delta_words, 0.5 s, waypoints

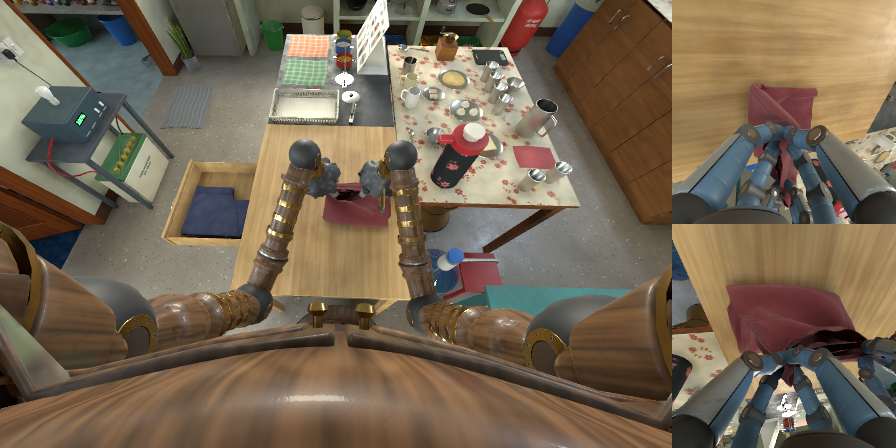R 121 756 507, -15 95 28, -66 -31 68, 3, tips 0 -6 178, 12 1 179, 0 17 179, -11 0 179. L -30 755 511, 18 94 28, -69 -8 72, 3, tips 0 9 179, 11 0 179, 0 -14 180, -17 -1 178. Base. Camera 1077, 0 90 44, 100 0 0

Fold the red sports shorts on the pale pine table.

R down 20 away 100 tipnear 4 tipleft 1 close 3t500518488i469499479m500470480r532500478 L down 20 away 100 tipnear 4 cw 1 close 3t500478486i472499480m500533478r528501482 B500500500
